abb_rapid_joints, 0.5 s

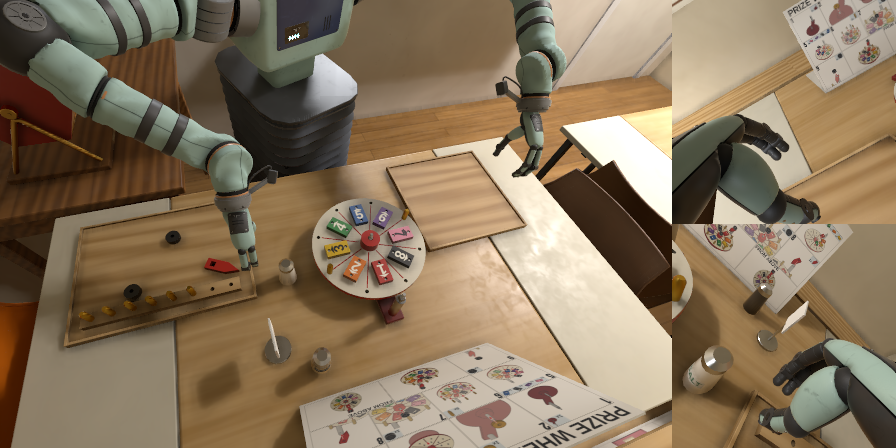R joints 86 94 -111 127 48 -64 127, 437 -391 110, 2 1 -100, 88 -48 1, 26, tips 12 20 105, 18 59 105, 3 59 105. L joints 96 64 -98 86 -88 32 -158, 622 192 192, -7 -29 -96, -97 26 0, 57, tips 13 -4 104, 18 -74 105, 4 -74 105. Torso joints 218. Base. Camera 765 -479 706, -40 39 -83, 62 78 7
T_ROB_R: MoveAbsJ [86.0,94.2,-110.5,126.6,48.1,-64.3,127.4], vmax, fine, tool0;
T_ROB_R: g_MoveTo 25.7;
T_ROB_R: Set_thumb [12.1,20.3,104.7];
T_ROB_R: Set_index [18.0,58.7,105.4];
T_ROB_R: Set_middle [3.1,58.7,104.9];
T_ROB_L: MoveAbsJ [95.6,64.4,-98.4,86.0,-88.2,32.4,-158.0], vmax, fine, tool0;
T_ROB_L: g_MoveTo 57.4;
T_ROB_L: Set_thumb [12.7,-4.2,104.3];
T_ROB_L: Set_index [17.7,-74.2,105.0];
T_ROB_L: Set_middle [3.7,-74.3,105.4];
Set_torso [217.9];
Set_base [0.0,0.0,0.0];

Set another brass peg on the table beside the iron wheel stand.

T_ROB_R: MoveAbsJ [81.8,104.8,-114.5,116.7,44.7,-49.4,119.9], vmax, fine, tool0;
T_ROB_R: g_MoveTo 26.4;
T_ROB_R: Set_thumb [12.2,20.1,104.7];
T_ROB_L: MoveAbsJ [95.5,64.3,-98.3,85.8,-88.1,32.3,-158.1], vmax, fine, tool0;
T_ROB_L: g_MoveTo 57.9;
T_ROB_L: Set_thumb [12.8,-4.2,104.2];
T_ROB_L: Set_index [17.6,-74.4,105.0];
T_ROB_L: Set_middle [3.8,-74.5,105.4];
